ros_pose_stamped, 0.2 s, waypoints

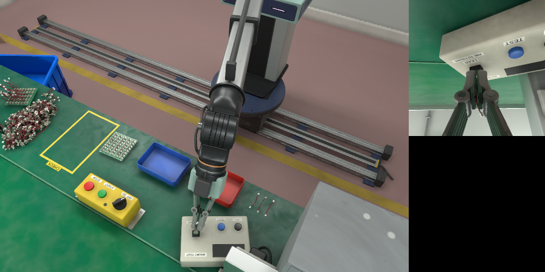R 1105 307 78, 55 8 -83, -14 99 1, 1. Camera 1376 473 786, -55 -31 -78, -49 87 0
pose: {position: {x: 1.1049, y: 0.3069, z: 0.0778}, orientation: {x: -0.066, y: 0.955, z: 0.025, w: 0.288}}
gripper: {position: 0.0006}

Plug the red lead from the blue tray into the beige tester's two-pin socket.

pose: {position: {x: 1.1048, y: 0.3069, z: 0.0742}, orientation: {x: -0.066, y: 0.955, z: 0.025, w: 0.288}}
gripper: {position: 0.0000}
